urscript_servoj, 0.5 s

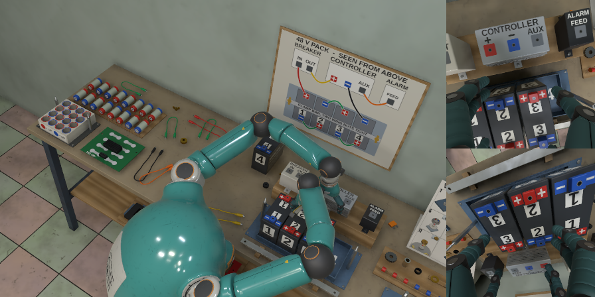R joints 140 40 -92 95 -71 73 141, 476 58 184, 21 11 -97, -52 85 -2, 102, tips 0 -60 145, 12 59 147, -12 59 147. L joints 127 52 -84 87 -83 92 2, 569 116 185, 20 12 -97, 51 -86 0, 102, tips 0 60 145, 12 -59 147, -12 -59 146. Torso joints 420. Base. Camera -95 -855 1603, 17 66 -73, 98 -20 5
servoj([2.4461, 0.6920, -1.6108, 1.6596, -1.2318, 1.2667, 2.4633]) # right
rq_move(48) # right
set_thumb([0.000, -0.060, 0.145]) # right
set_index([0.012, 0.059, 0.147]) # right
set_middle([-0.012, 0.059, 0.147]) # right
servoj([2.2161, 0.9156, -1.4636, 1.5219, -1.4480, 1.6106, 0.0413]) # left
rq_move(48) # left
set_thumb([0.000, 0.060, 0.145]) # left
set_index([0.012, -0.059, 0.147]) # left
set_middle([-0.012, -0.059, 0.146]) # left
set_torso([0.420])
set_base([0.000, 0.000, 0.0000])

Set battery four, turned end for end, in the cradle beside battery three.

servoj([2.5471, 0.4327, -1.6583, 1.4630, -1.2346, 1.2587, 2.8179]) # right
rq_move(47) # right
set_thumb([0.000, -0.061, 0.145]) # right
set_index([0.012, 0.060, 0.147]) # right
set_middle([-0.012, 0.060, 0.146]) # right
servoj([2.1762, 1.1009, -1.4361, 1.6608, -1.5134, 1.5337, -0.2755]) # left
rq_move(47) # left
set_thumb([0.000, 0.061, 0.145]) # left
